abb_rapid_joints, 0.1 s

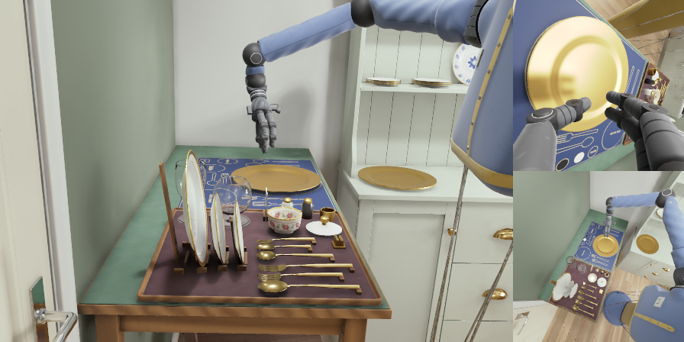R joints 104 60 -129 78 -71 49 -9, 699 -535 120, -26 55 -80, -34 72 61, 23, tips 0 -24 177, 15 22 178, -15 22 178. Torso joints 893. Base. Camera 474 1110 510, 15 -95 -28, -99 -16 3
MoveAbsJ [103.8,59.6,-128.9,78.1,-70.6,48.7,-9.3], vmax, fine, tool0;
g_MoveTo 23.3;
Set_thumb [0.0,-23.8,176.6];
Set_index [15.2,21.9,177.8];
Set_middle [-15.2,22.1,177.8];
Set_torso [893.3];
Set_base [0.0,0.0,0.0];

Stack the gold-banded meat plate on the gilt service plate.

MoveAbsJ [105.8,57.0,-128.5,83.5,-70.2,45.2,-7.8], vmax, fine, tool0;
Set_thumb [0.0,-24.3,176.0];
Set_index [15.2,21.5,177.8];
Set_middle [-15.2,21.5,177.7];
Set_torso [892.3];
